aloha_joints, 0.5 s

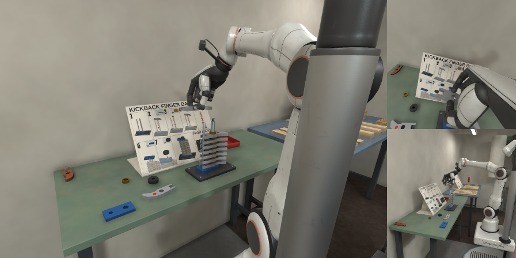R joints 24 -15 99 3 78 -33, 518 -63 275, 2 34 -94, 98 -19 -4, 13, tips 24 43 154, 25 90 156, 9 64 89, -15 61 79, -31 60 72. Torso joints 275. Base. Camera -156 380 451, 79 -53 -30, -55 -84 2
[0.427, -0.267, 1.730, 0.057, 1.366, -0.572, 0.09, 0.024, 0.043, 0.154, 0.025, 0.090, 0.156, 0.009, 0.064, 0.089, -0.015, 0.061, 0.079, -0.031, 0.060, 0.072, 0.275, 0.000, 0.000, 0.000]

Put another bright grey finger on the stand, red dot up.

[0.690, -0.086, 1.566, 0.121, 1.645, -1.108, 0.00, 0.025, 0.060, 0.147, 0.028, 0.073, 0.147, 0.009, 0.064, 0.089, -0.015, 0.062, 0.079, -0.031, 0.060, 0.072, 0.275, 0.000, 0.000, 0.000]
